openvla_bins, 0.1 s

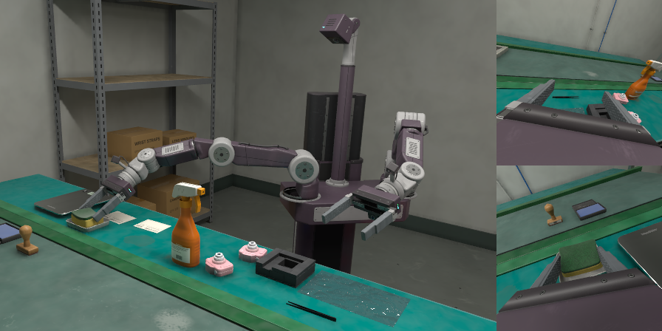R -504 151 1438, -61 64 -45, -71 -21 67, 80. L 234 143 1081, -76 42 -50, -62 -23 75, 110. Camera 1326, 4 -97 -26

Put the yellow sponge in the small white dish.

128 128 128 128 128 128 241 128 128 128 128 128 128 254
